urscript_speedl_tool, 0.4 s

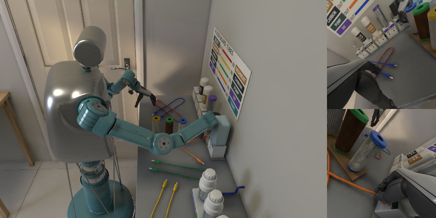R 243 879 982, 11 99 1, -7 0 100, 3, tips 18 38 126, 24 53 127, 4 58 125. L -88 841 1219, -4 100 -2, -95 -5 -31, 96, tips 15 12 123, 21 -106 124, 4 -106 125. Base. Camera 928, 2 58 81, 100 -3 0

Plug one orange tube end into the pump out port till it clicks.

speedl(in_tool([0.045, 0.010, 0.000, 0.00, 0.00, 0.01]), a=5) # right
rq_move(241) # right
set_thumb([-0.010, -0.102, 0.038]) # right
set_index([0.008, 0.082, 0.025]) # right
set_middle([-0.002, 0.041, 0.010]) # right
speedl(in_tool([0.000, 0.000, 0.000, 0.00, 0.00, 0.00]), a=5) # left
rq_move(0) # left
set_thumb([0.000, 0.000, 0.000]) # left
set_index([0.000, 0.000, 0.000]) # left
set_middle([0.000, 0.000, 0.000]) # left
set_base([0.000, 0.000, 0.000])
